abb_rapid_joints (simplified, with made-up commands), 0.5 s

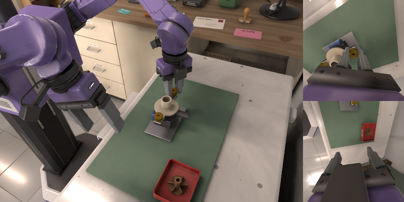R joints 155 52 52 113 86 95 110, 478 -221 207, 34 2 -94, 94 2 34, 80. L joints 121 11 61 70 97 99 153, 565 45 97, 0 0 -100, 70 72 0, 27. Torso joints 629. Camera 704 -459 582, -28 64 -71, 94 35 -5
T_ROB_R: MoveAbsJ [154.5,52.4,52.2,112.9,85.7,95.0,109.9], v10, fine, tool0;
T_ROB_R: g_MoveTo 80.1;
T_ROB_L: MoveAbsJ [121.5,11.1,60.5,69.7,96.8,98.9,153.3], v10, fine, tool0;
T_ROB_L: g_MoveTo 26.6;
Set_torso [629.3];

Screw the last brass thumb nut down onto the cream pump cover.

T_ROB_L: MoveAbsJ [120.4,11.6,62.2,69.7,94.5,100.1,86.7], v20, fine, tool0;
T_ROB_L: g_MoveTo 0.0;
